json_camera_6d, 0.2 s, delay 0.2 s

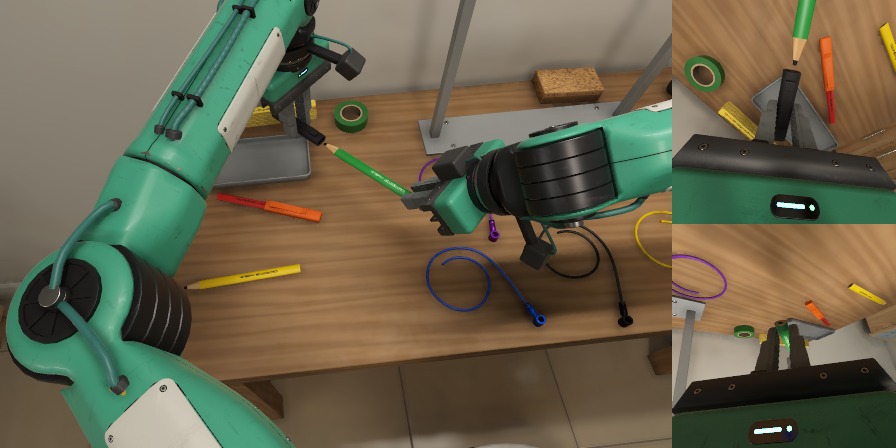R 106 -38 581, -47 4 88, -63 68 -37, 13. L -58 -151 654, 2 50 87, -64 67 -37, 18. Camera 617, -2 -49 -87
{"right": {"position": [0.106, -0.038, 0.581], "rotation": [0.611, 0.734, 0.295, -0.634, 0.678, -0.372], "gripper": 0.013}, "left": {"position": [-0.058, -0.151, 0.654], "rotation": [0.770, 0.547, -0.330, -0.638, 0.675, -0.371], "gripper": 0.018}}

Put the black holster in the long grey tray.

{"right": {"position": [0.092, -0.049, 0.587], "rotation": [0.611, 0.736, 0.292, -0.637, 0.676, -0.371], "gripper": 0.000}, "left": {"position": [-0.058, -0.151, 0.654], "rotation": [0.769, 0.547, -0.330, -0.638, 0.674, -0.371], "gripper": 0.000}}
